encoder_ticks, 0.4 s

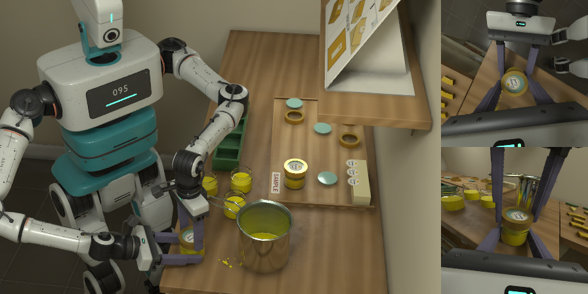R joints 54 47 -83 95 -39 18 -83, 511 -18 21, 32 88 -34, 94 -35 0, 67. L joints 88 4 -88 68 87 -91 147, 510 -21 71, 0 0 -100, -99 11 0, 70. Torso joints 373. Base. Camera 1497 -656 1290, -63 47 -61, 61 80 -1
2665,2584,1099,3134,1604,2254,1099,67,3047,2088,1046,2818,3042,1015,3726,70,373,0,0,2048

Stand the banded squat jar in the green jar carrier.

2676,2588,1093,3141,1602,2252,1108,54,3062,2089,1034,2818,3060,1019,3166,61,367,0,0,2048
